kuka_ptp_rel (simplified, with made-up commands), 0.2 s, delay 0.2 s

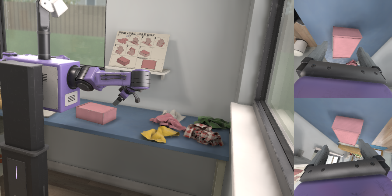R joints 43 102 124 130 -42 -41 -76, 431 -258 189, 39 66 -65, -90 11 -42, 94. L joints 95 54 87 117 -61 -80 -14, 465 102 193, 12 -36 -92, 98 -13 18, 94. Torso joints 758. Base. Camera -1034 -937 629, 92 31 -25, 33 -94 7

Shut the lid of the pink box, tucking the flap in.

R: PTP_REL {A1 0.01, A2 -0.05, A3 -0.02, A4 -0.07, A5 0.03, A6 -0.04, A7 -0.02}
L: PTP_REL {A1 -0.01, A2 -0.06, A3 0.00, A4 -0.07, A5 0.01, A6 -0.01, A7 0.00}
